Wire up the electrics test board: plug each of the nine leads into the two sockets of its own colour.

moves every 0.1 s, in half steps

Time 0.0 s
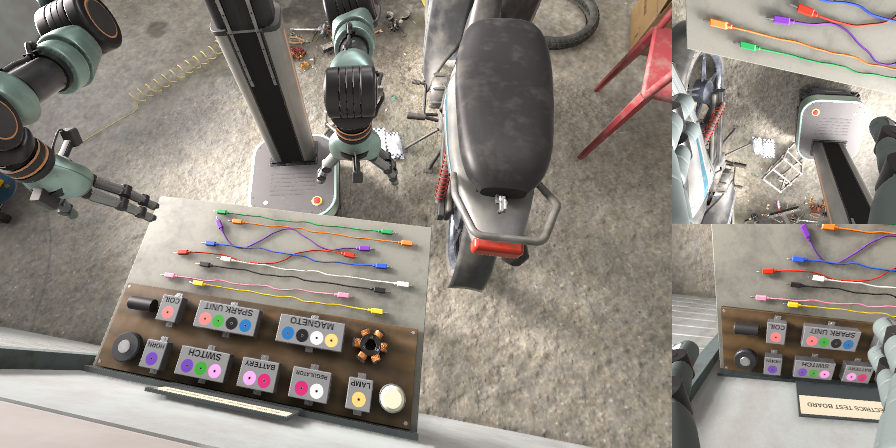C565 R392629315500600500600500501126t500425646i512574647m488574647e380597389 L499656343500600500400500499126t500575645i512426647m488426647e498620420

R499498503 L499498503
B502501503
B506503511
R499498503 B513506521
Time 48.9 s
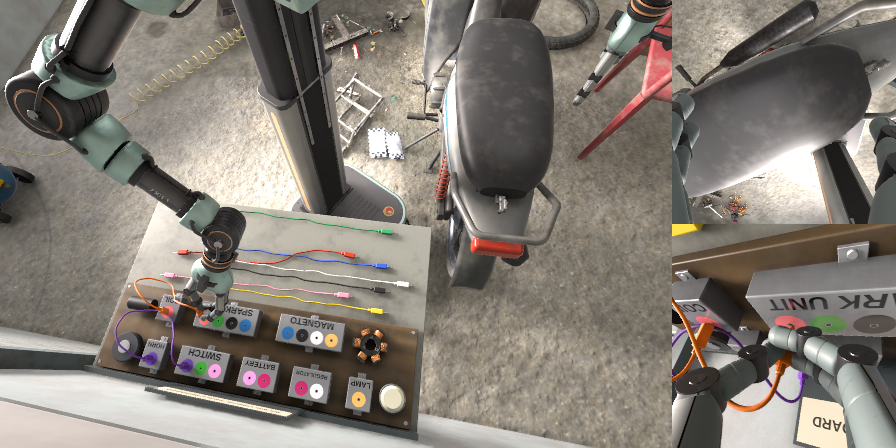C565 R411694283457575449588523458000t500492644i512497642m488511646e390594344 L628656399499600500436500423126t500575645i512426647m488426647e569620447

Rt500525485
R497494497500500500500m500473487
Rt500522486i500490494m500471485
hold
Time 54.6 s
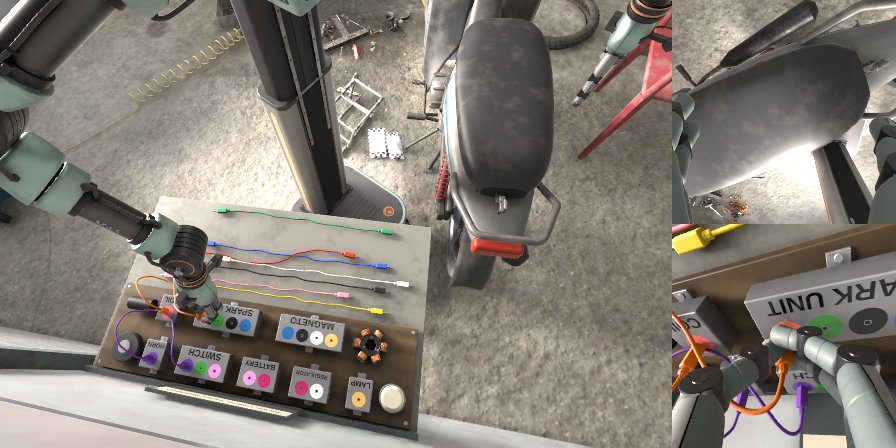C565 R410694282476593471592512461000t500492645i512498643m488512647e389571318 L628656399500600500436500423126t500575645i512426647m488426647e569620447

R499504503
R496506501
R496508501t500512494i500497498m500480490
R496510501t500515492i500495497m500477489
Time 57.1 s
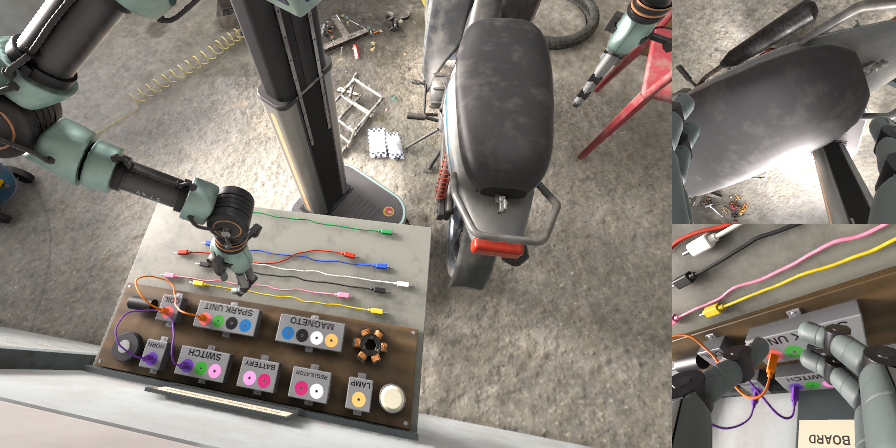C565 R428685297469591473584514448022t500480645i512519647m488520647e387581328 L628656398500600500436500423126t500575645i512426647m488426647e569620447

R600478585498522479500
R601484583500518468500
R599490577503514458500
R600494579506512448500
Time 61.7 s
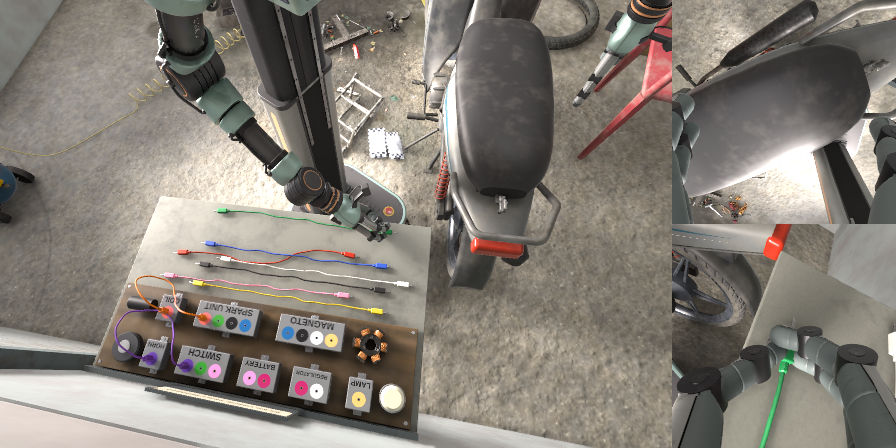C565 R513705335574565483513461409000t500494643i512498643m488513647e422618385 L628656399500600500436500423126t500575645i512426647m488426647e569620447

R481442484492496507500t500514493i500495497m500479490
R467430470486492514500t500508496i500499499m500484493
R446426450482488520500t500507497
R429434433479486528500t500508497i500499500
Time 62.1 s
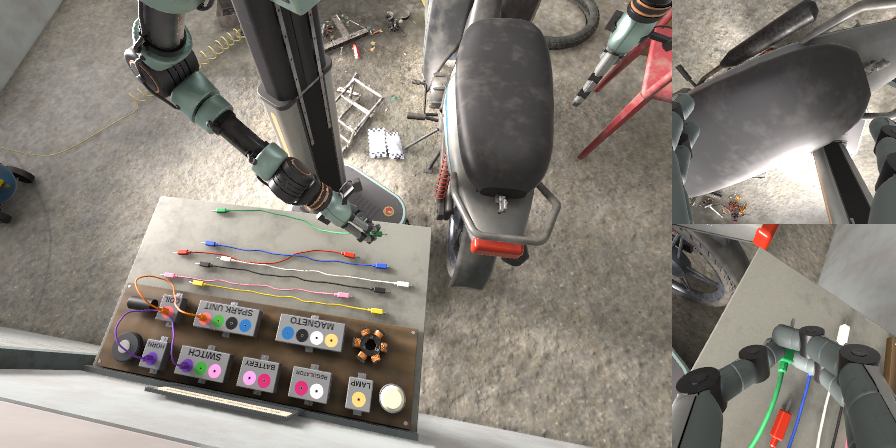C565 R506693329569570481521455413000t500493644i512500643m488513647e411613382 L628656399499600500436500423126t500575645i512426647m488426647e569620447

R418448422478486537500t500510496i500497499
R413460416478486543500t500513494i500495498m500482492
R411470417480486547500t500516492i500493496m500479491
R412476418480486549500t500518490i500491495m500477489
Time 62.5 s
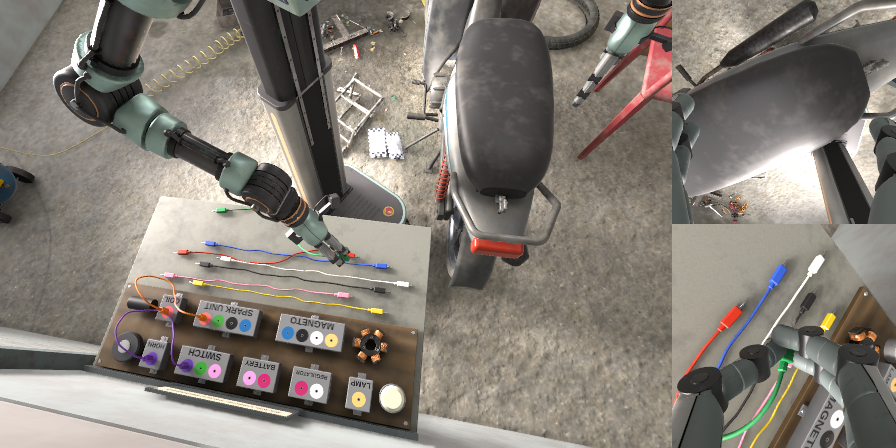C565 R488684312549584476545452424000t500493644i512499643m488513647e395603359 L628656399500600500436500423126t500575645i512426647m488426647e569620447

R409480420480486553500t500520488i500489494m500475488
R409484420481486555500t500522486i500488493m500473486
R407486421482486559500
R406488423484486558500t500522487i500488493m500472485
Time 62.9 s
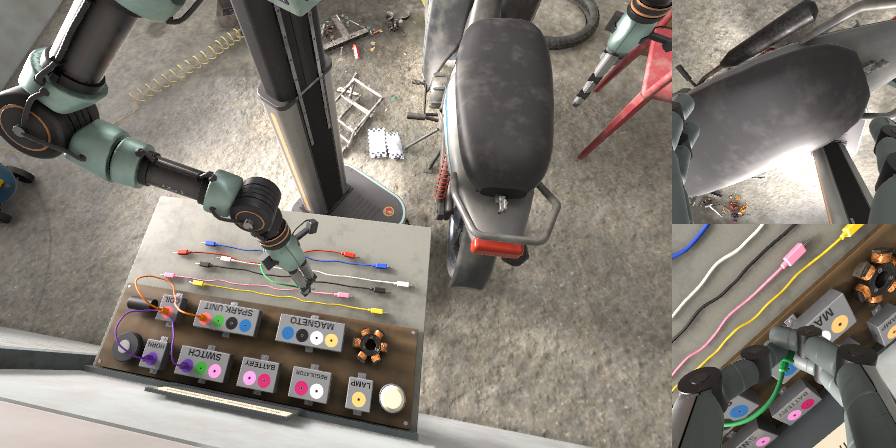C565 R469681295517593468568465436000t500494643i512498642m488513647e390591335 L628656398500600500436500423126t500575645i512426647m488426647e569620447

R402488425486484557500
R401490427487486554500
R400492432489486554500
R398492431490486551500
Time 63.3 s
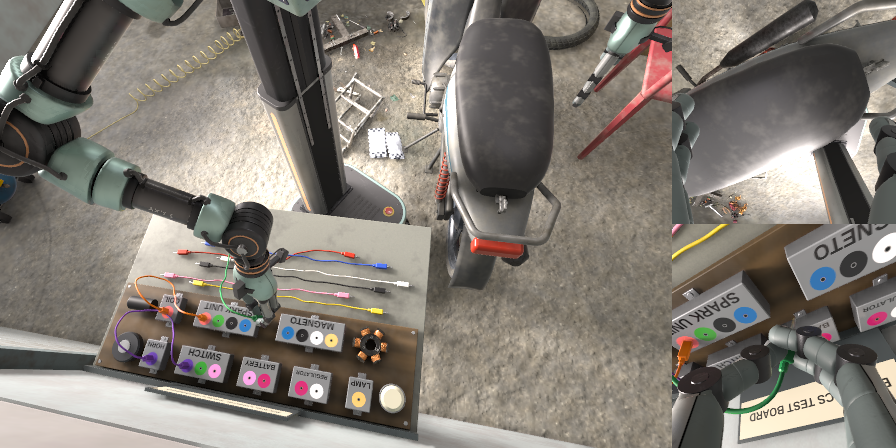C565 R447679279484590460584491447000t500494643i512498642m488513647e392585323 L628656398500600500436500423126t500575645i512426647m488426647e569620447

R401496434491488544500t500519490i500491495m500474487
R397500433493488542500t500518490
R401510438496488534500t500514493i500495497m500478489
R403520439498490529500t500513494m500478490
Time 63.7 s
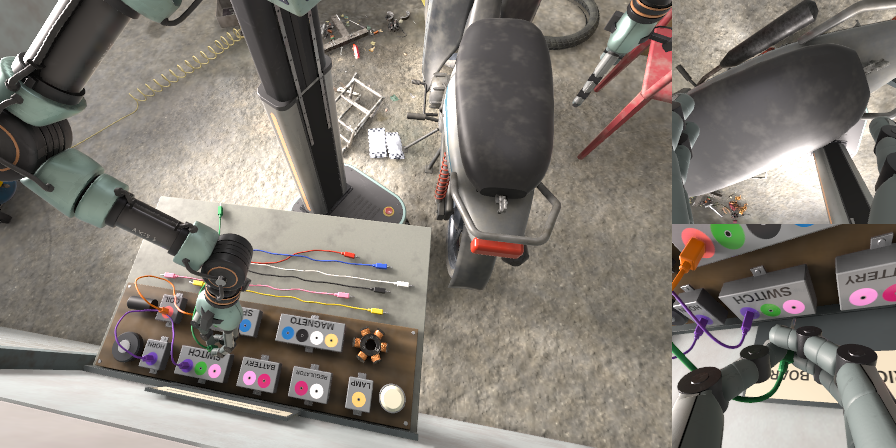C565 R423680263461579453588517455000t500493644i512498643m488513647e393582319 L628656399500600500436500423126t500575645i512426647m488426647e569620447

R423532453499492520500t500509496i500499499m500482492
R441538465499494513500t500512494i500496498m500480491
R464536480t500515492i500494496m500478489
R481526490t500518490i500491495m500476488
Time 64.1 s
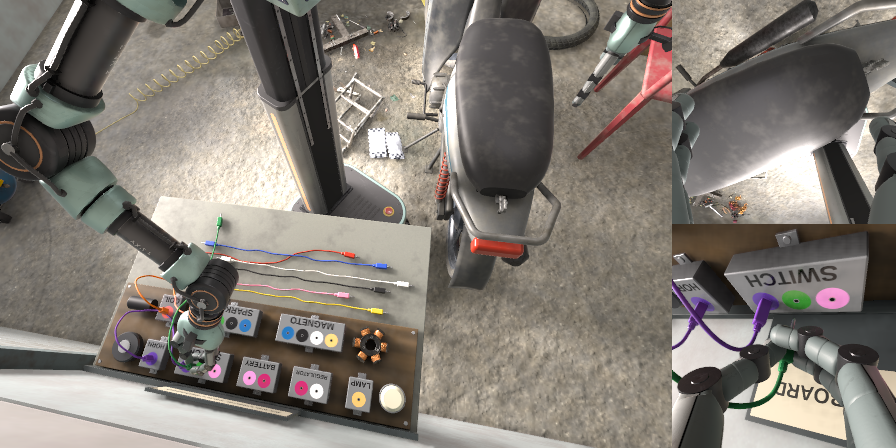C565 R412688256456576452588524458000t500493644i512499642m488512647e394589324 L627656399500600500436500423126t500575645i512426647m488426647e569620447

R493514498500500500500t500517491i500492496
Rt500510495i500497499m500481491
Rt500507497i500499500m500483493
Rt500508497i500499500
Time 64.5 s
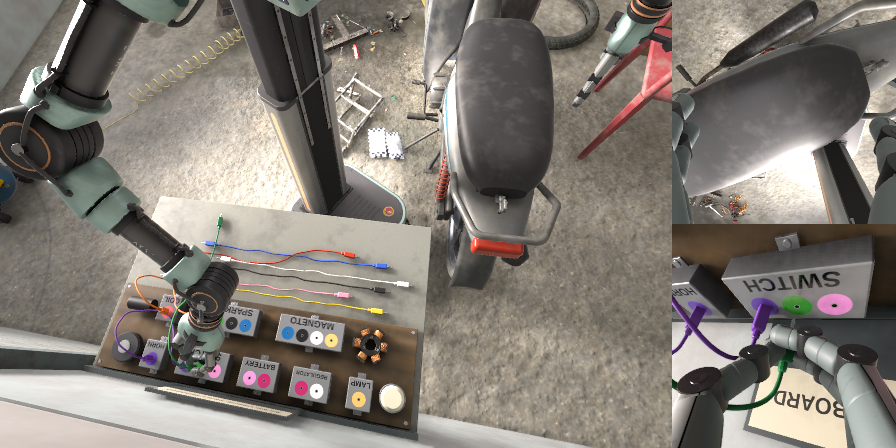C565 R412689255456576452588524458000t500493644i512499643m488512647e395591325 L628656399500600500436500423126t500575645i512426647m488426647e569620447

hold
hold
hold
hold
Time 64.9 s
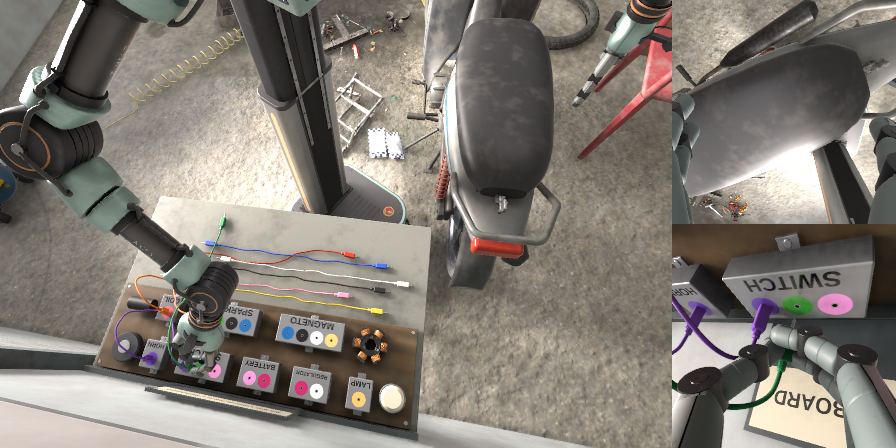C565 R411689255456576452588524458000t500492645i512499643m488512647e395591325 L628656399500600500436500423126t500575645i512426647m488426647e569620447

R501496502
hold
hold
hold
R499500503503500501500
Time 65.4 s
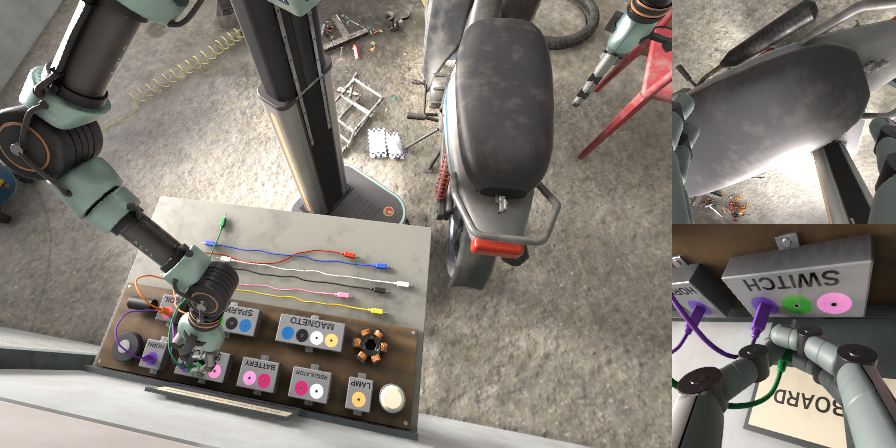C565 R412689255456576452588524458000t500492645i512499643m488512647e395591325 L628656398500600500436500423126t500575645i512426647m488426647e569620447

R499504503508500503500
R501506502509500505500
R501508502
R501508504
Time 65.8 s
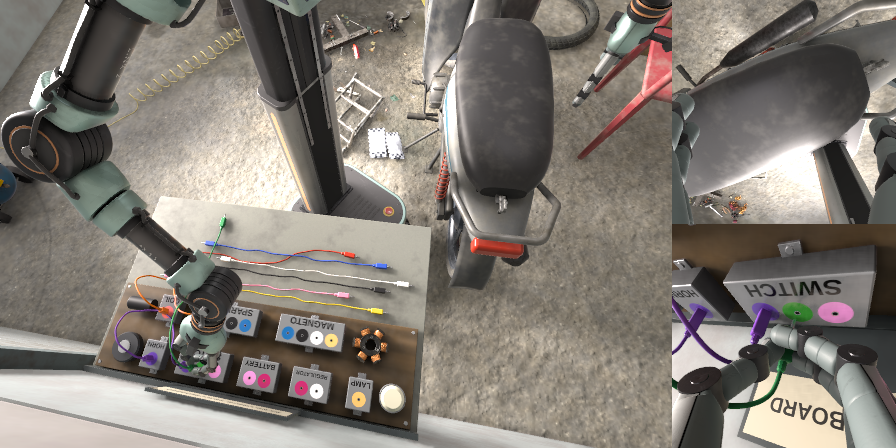C565 R412691256454577455587529460000t500492645i512499643m488512647e396594325 L628656398500600500436500423126t500575645i512426647m488426647e569620447

R500508504
R501508502
R501508502
R499508503
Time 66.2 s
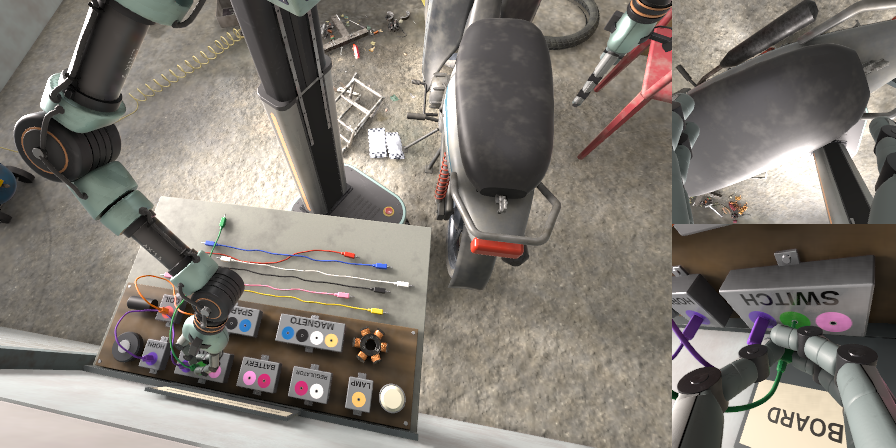C565 R412693256454577455587528460000t500492645i512499643m488512647e398596327 L628656399500600500436500423126t500575645i512426647m488426647e569620447

R499508503
R499510503
R497510503
R496510501
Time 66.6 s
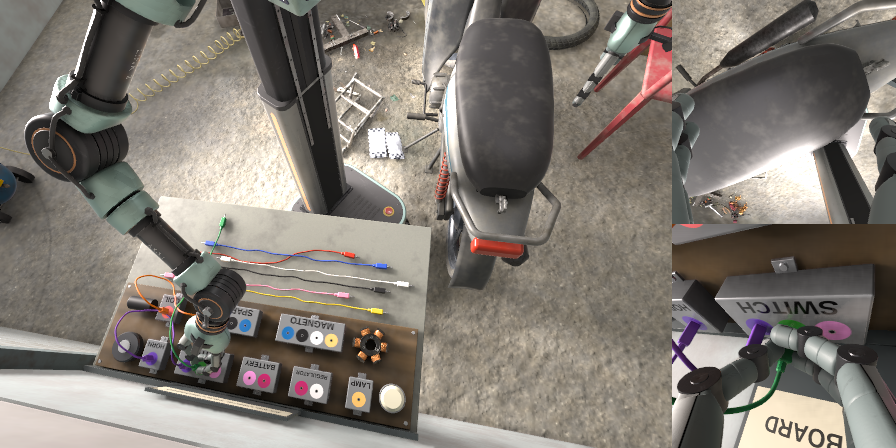C565 R412695256454577455587528460000t500492645i512499643m488512647e399598328 L628656399500600500436500423126t500575645i512426647m488426647e569620447

R496510501t500513494i500497498m500482492
R494512502t500516492i500494497m500480491
R494514502t500518490i500492495m500478489
R494512502t500520489i500491495m500476488
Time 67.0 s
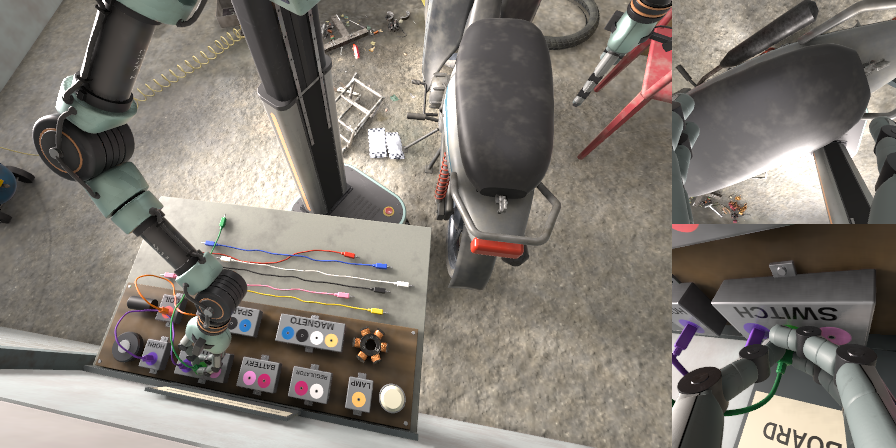C565 R412696256454576454587528460000t500492644i512498642m488511647e400600329 L628656399500600500436500423126t500575645i512426647m488426647e569620447

Rt500522487i500490494m500474487
Rt500523486i500489493m500473486
hold
Ri500490494
R495506504t500512494i500495497m500486494
R497502503t500500501i500500501m500499500
